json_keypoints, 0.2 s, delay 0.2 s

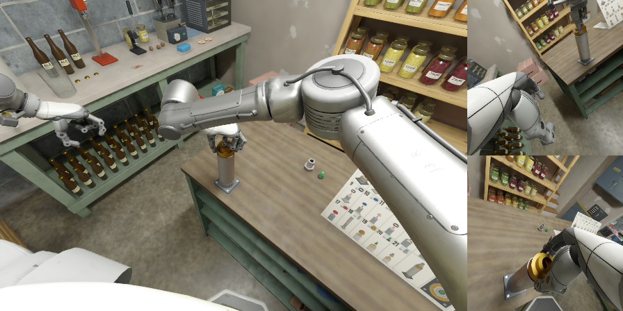R 554 177 219, 1 0 -100, 40 -92 1, 53, tips 12 13 134, 26 81 136, 7 82 136, -11 47 60. L 434 600 252, -4 -6 -100, -86 50 0, 37, tips 13 -14 128, 16 -88 129, 7 -47 80, -11 -43 71. Base. Camera 129 27 708, 62 18 -76, 28 -96 0
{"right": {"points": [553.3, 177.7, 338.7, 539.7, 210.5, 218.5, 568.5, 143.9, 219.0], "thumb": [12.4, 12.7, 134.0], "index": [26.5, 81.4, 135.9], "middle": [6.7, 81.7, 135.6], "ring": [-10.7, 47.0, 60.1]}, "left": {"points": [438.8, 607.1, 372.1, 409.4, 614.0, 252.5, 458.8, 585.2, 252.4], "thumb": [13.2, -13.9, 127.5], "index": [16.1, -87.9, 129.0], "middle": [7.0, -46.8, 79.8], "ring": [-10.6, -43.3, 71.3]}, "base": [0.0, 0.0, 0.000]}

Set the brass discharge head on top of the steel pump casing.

{"right": {"points": [553.6, 177.9, 337.9, 540.3, 211.2, 217.6, 568.2, 142.9, 218.3], "thumb": [12.4, 11.6, 133.9], "index": [26.5, 82.4, 135.9], "middle": [6.7, 82.7, 135.6], "ring": [-10.7, 47.1, 60.1]}, "left": {"points": [438.8, 607.3, 372.1, 409.3, 614.2, 252.5, 458.8, 585.3, 252.3], "thumb": [13.1, -13.8, 127.5], "middle": [7.0, -46.6, 79.7], "ring": [-10.6, -43.6, 70.5]}, "base": [0.1, 0.0, 0.000]}
